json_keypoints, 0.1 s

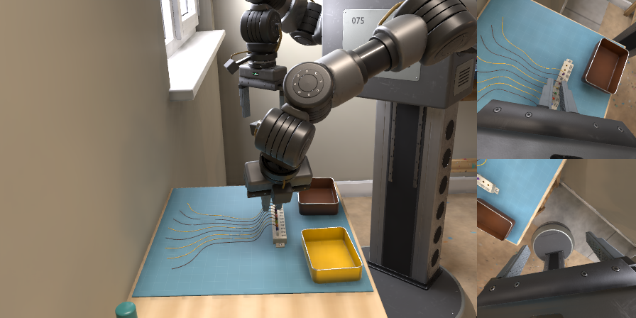R 433 -151 946, 0 0 -100, 0 -100 0, 110. L 632 36 856, -33 -43 -84, -80 60 1, 14. Camera 1201 529 1265, -65 -66 -38, -69 72 -6
{"right": {"points": [433.1, -151.3, 1066.1, 433.1, -86.0, 946.2, 432.8, -216.0, 946.0]}, "left": {"points": [672.0, 88.1, 956.9, 618.7, 46.2, 856.4, 645.9, 25.9, 856.2]}}

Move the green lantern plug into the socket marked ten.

{"right": {"points": [432.9, -151.1, 1066.1, 433.0, -86.0, 946.2, 432.7, -216.0, 946.1]}, "left": {"points": [670.7, 89.6, 956.5, 617.4, 47.8, 856.0, 644.6, 27.4, 855.8]}}
